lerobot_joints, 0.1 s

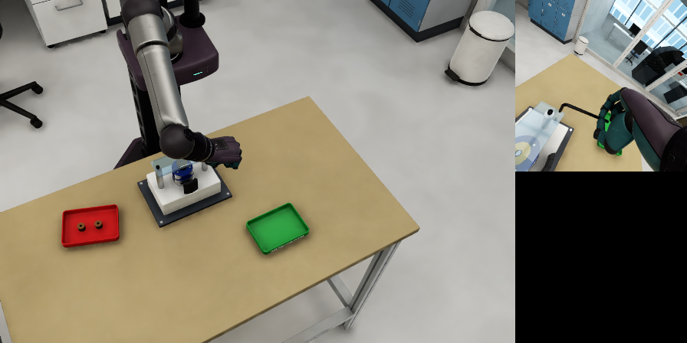R joints 22 48 17 59 28 89 -105, 599 -5 194, -9 10 -99, -6 99 10, 0, tips 18 38 105, 20 52 107, 7 45 63, -10 43 56, -22 42 51. Torso joints 671. Base. Camera 1347 -325 1255, -52 29 -80, 43 90 5
{"j1.pos": 21.8, "j2.pos": 48.1, "j3.pos": 17.0, "j4.pos": 58.8, "j5.pos": 27.9, "j6.pos": 89.4, "j7.pos": -104.8, "grip.pos": 0, "thumb_x.pos": 18.0, "thumb_y.pos": 37.9, "thumb_z.pos": 105.1, "index_x.pos": 19.9, "index_y.pos": 51.8, "index_z.pos": 106.8, "middle_x.pos": 6.6, "middle_y.pos": 45.0, "middle_z.pos": 62.6, "ring_x.pos": -10.2, "ring_y.pos": 43.5, "ring_z.pos": 56.2, "little_x.pos": -22.0, "little_y.pos": 41.6, "little_z.pos": 50.7, "t1.pos": 671.3, "forward.pos": 0.0, "left.pos": 0.0, "turn_left.pos": 0.0}

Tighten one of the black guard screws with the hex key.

{"j1.pos": 22.4, "j2.pos": 47.3, "j3.pos": 17.1, "j4.pos": 60.6, "j5.pos": 28.0, "j6.pos": 88.7, "j7.pos": -105.5, "grip.pos": 0, "thumb_x.pos": 20.2, "thumb_y.pos": 48.1, "thumb_z.pos": 100.0, "index_x.pos": 21.3, "index_y.pos": 41.7, "index_z.pos": 99.7, "middle_x.pos": 6.6, "middle_y.pos": 45.0, "middle_z.pos": 62.5, "ring_x.pos": -10.3, "ring_y.pos": 43.7, "ring_z.pos": 56.1, "little_x.pos": -21.6, "little_y.pos": 41.6, "little_z.pos": 50.7, "t1.pos": 671.3, "forward.pos": 0.0, "left.pos": 0.1, "turn_left.pos": 0.0}
